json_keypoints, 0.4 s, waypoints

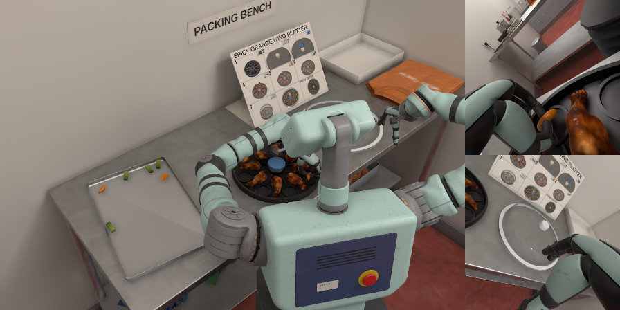R 423 -332 191, 0 0 -100, 100 0 0, 81, tips 13 -10 103, 18 89 104, 3 90 105. L 451 -105 19, -6 -8 -99, 61 79 -10, 1, tips 15 -28 90, 15 -47 92, 5 -38 53. Base. Camera -511 337 1024, 74 -14 -66, -20 -98 -1
{"right": {"points": [423.4, -332.6, 310.5, 372.9, -332.4, 190.6, 473.5, -332.5, 190.5], "thumb": [12.6, -10.3, 103.3], "index": [17.8, 89.0, 104.3], "middle": [3.4, 89.6, 105.3]}, "left": {"points": [458.5, -95.1, 138.0, 457.5, -96.7, 17.6, 444.5, -113.5, 19.8], "thumb": [14.9, -28.5, 90.2], "index": [15.4, -46.9, 91.9], "middle": [5.4, -37.9, 53.0]}, "base": [0.0, 0.0, 0.000]}

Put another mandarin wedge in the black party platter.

{"right": {"points": [423.1, -332.6, 310.6, 372.7, -332.7, 190.7, 473.3, -332.6, 190.5]}, "left": {"points": [457.8, -94.6, 129.2, 457.6, -95.6, 8.6, 443.8, -113.5, 10.9], "thumb": [14.8, -26.9, 90.3], "index": [15.4, -48.4, 92.0], "middle": [5.4, -37.9, 52.9]}}
